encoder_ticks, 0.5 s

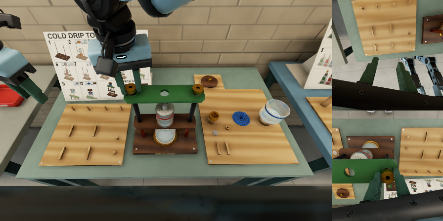R joints 156 -9 -122 84 -40 65 55, 441 88 296, 1 1 -100, -23 97 1, 26. L joints 142 66 -105 120 104 -94 33, 416 321 295, 1 0 -100, -33 -94 0, 39. Torso joints 423. Base. Head 0 55. Camera 177 0 572, 57 0 -82, 0 -100 0
3824,1949,656,3001,1591,2783,2676,26,3666,2803,858,3409,3232,982,2423,39,423,0,0,2048,2047,2674

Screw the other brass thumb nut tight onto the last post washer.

3823,1949,657,3000,1590,2784,2675,38,3666,2804,858,3409,3232,982,2423,39,423,0,0,2048,2047,2674
